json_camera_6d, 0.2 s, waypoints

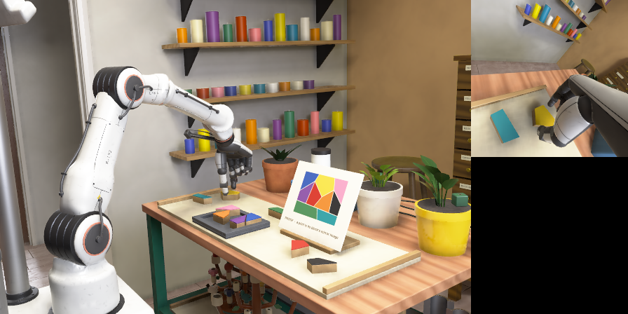R -21 104 1672, 4 98 20, 34 -20 92, 36, tips 21 27 176, 21 106 178, 9 62 105, -14 57 94, -31 55 85. Base. Camera 483, -4 -98 -20
{"arm": {"position": [-0.021, 0.104, 1.672], "rotation": [-0.938, -0.032, 0.344, 0.344, -0.200, 0.918], "gripper": 0.036, "thumb": [0.021, 0.027, 0.176], "index": [0.021, 0.106, 0.178], "middle": [0.009, 0.062, 0.105], "ring": [-0.014, 0.057, 0.094], "little": [-0.031, 0.055, 0.085]}, "base": [0.000, 0.000, 0.000]}

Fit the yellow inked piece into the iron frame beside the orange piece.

{"arm": {"position": [-0.020, 0.115, 1.674], "rotation": [-0.938, -0.032, 0.344, 0.343, -0.200, 0.918], "gripper": 0.030, "thumb": [0.021, 0.031, 0.176], "index": [0.021, 0.101, 0.178], "middle": [0.009, 0.062, 0.106], "ring": [-0.014, 0.057, 0.094], "little": [-0.030, 0.055, 0.085]}, "base": [0.000, 0.000, 0.000]}
